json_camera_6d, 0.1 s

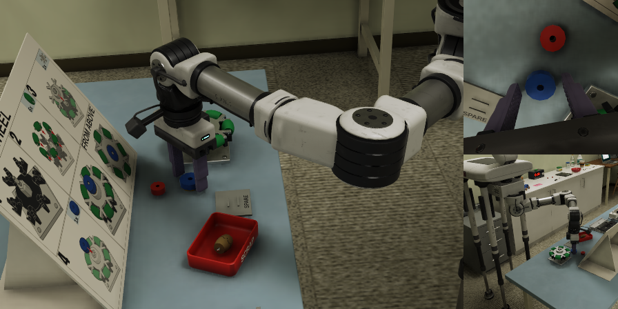R -73 38 1345, 7 82 57, -67 -39 64, 53. Base. Camera 810, -6 -82 -57
{"arm": {"position": [-0.073, 0.038, 1.345], "rotation": [-0.742, 0.422, -0.521, -0.667, -0.388, 0.636], "gripper": 0.053}, "base": [0.000, 0.000, 0.000]}

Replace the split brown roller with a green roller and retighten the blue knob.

{"arm": {"position": [-0.073, 0.042, 1.348], "rotation": [-0.742, 0.422, -0.521, -0.667, -0.388, 0.635], "gripper": 0.053}, "base": [0.000, 0.000, 0.000]}
